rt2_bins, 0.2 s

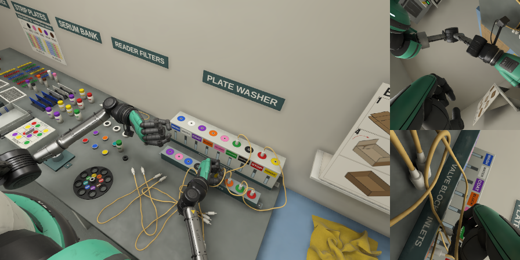R 559 -195 75, 74 -59 -33, 63 78 2, 0, tips 17 38 107, 19 53 109, 7 45 62, -10 44 55, -22 42 51. L 461 -37 279, 54 -84 10, 84 54 0, 6, tips 17 -32 106, 18 -62 108, 6 -44 74, -10 -40 66, -21 -39 59. Base. Camera 77 -306 754, 63 32 -70, 51 -86 7

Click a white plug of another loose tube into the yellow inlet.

0 125 130 127 128 129 128 255 128 129 127 128 127 127 128 128 128 128 128 128 128 128 128 128 128 128 128 128 128 239 128 128 128 128 128 128 128 128 128 128 128 128 128 128 128 128 128 128
